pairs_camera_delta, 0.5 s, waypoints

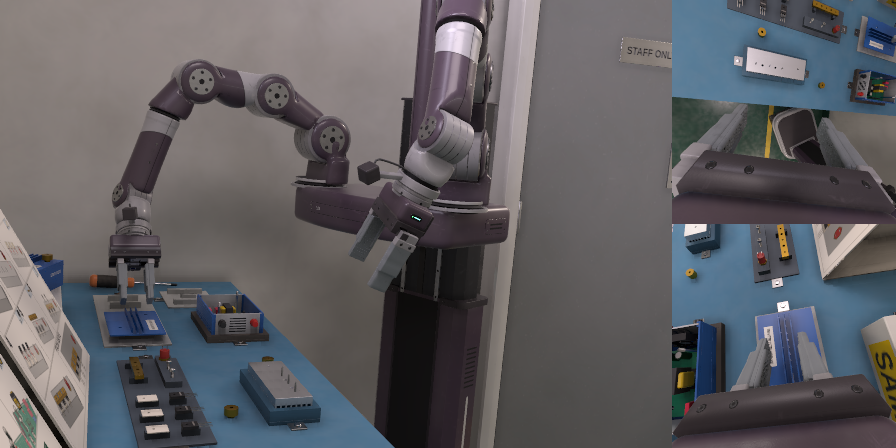R -378 136 1438, 17 85 -50, -93 -2 -36, 38. L 50 64 1144, -48 84 23, -25 -39 89, 94. Base. Camera 431, 7 -99 -14

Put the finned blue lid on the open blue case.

R: position x=-4 y=+8 z=-1 rotation rx=-1.4 ry=+0.5 rz=-0.6 | L: position x=+1 y=+0 z=+0 | base forward=+0 left=+0 turn_left=+0.0
